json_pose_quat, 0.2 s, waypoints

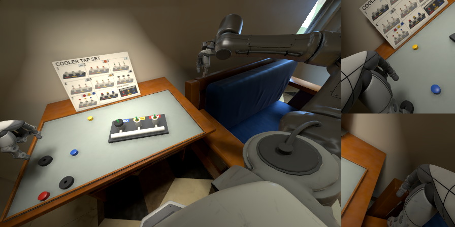R 569 -482 228, 0 0 -100, 97 -26 0, 29, tips 14 20 134, 17 82 135, 7 47 80, -11 43 71. L 550 286 141, -1 0 -100, -99 17 1, 45, tips 12 -8 134, 16 -91 135, 7 -47 80, -11 -44 71. Base. Camera 126 -40 507, 62 -35 -70, -49 -87 0
{"right": {"position": [0.569, -0.482, 0.228], "rotation": [0.001, 0.794, 0.607, 0.001], "gripper": 0.029, "thumb": [0.014, 0.020, 0.134], "index": [0.017, 0.082, 0.135], "middle": [0.007, 0.047, 0.080], "ring": [-0.011, 0.043, 0.071]}, "left": {"position": [0.550, 0.286, 0.141], "rotation": [0.004, 0.644, -0.765, -0.001], "gripper": 0.045, "thumb": [0.012, -0.008, 0.134], "index": [0.016, -0.091, 0.135], "middle": [0.007, -0.047, 0.080], "ring": [-0.011, -0.044, 0.071]}, "base": [0.000, 0.000, 0.000]}

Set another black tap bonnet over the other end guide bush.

{"right": {"thumb": [0.014, 0.019, 0.134], "ring": [-0.011, 0.044, 0.071]}, "left": {"position": [0.560, 0.310, 0.098], "rotation": [0.000, 0.661, -0.750, -0.003], "gripper": 0.035, "thumb": [0.013, -0.017, 0.134], "index": [0.016, -0.086, 0.135], "middle": [0.006, -0.047, 0.080]}}
